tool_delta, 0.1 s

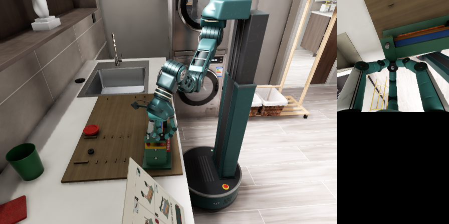R -35 496 584, 0 100 0, 68 0 73, 19, tips 0 -18 150, 14 8 151, -17 10 151. Base. Camera 672, -1 56 83, 100 2 0

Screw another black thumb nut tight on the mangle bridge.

R499500499500499533485t500520489i472484479m528483480 B500500500
